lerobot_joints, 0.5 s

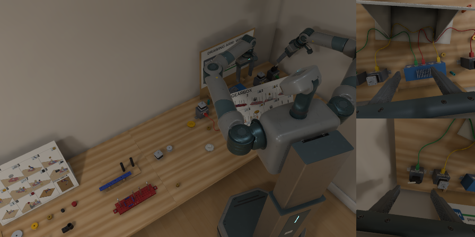R joints 102 57 -108 85 -89 57 -166, 754 -437 217, 43 12 -90, -25 97 0, 90. L joints 92 -2 -88 62 92 -92 79, 673 -100 219, -2 -1 -100, -25 97 0, 89. Torso joints 731. Base. Camera -567 654 1435, 64 -15 -75, -30 -95 -6
{"right_j1.pos": 102.4, "right_j2.pos": 57.2, "right_j3.pos": -108.5, "right_j4.pos": 85.1, "right_j5.pos": -88.7, "right_j6.pos": 56.9, "right_j7.pos": -166.3, "right_grip.pos": 70, "left_j1.pos": 92.3, "left_j2.pos": -1.8, "left_j3.pos": -88.2, "left_j4.pos": 62.4, "left_j5.pos": 92.4, "left_j6.pos": -92.5, "left_j7.pos": 78.9, "left_grip.pos": 70, "t1.pos": 731.1, "forward.pos": 0.0, "left.pos": 0.0, "turn_left.pos": 0.0}

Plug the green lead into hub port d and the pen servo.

{"right_j1.pos": 106.3, "right_j2.pos": 56.1, "right_j3.pos": -107.5, "right_j4.pos": 83.3, "right_j5.pos": -86.3, "right_j6.pos": 61.6, "right_j7.pos": -167.6, "right_grip.pos": 70, "left_j1.pos": 96.2, "left_j2.pos": -2.2, "left_j3.pos": -87.6, "left_j4.pos": 61.1, "left_j5.pos": 95.7, "left_j6.pos": -94.9, "left_j7.pos": 78.4, "left_grip.pos": 70, "t1.pos": 726.2, "forward.pos": -0.1, "left.pos": 0.1, "turn_left.pos": 0.0}
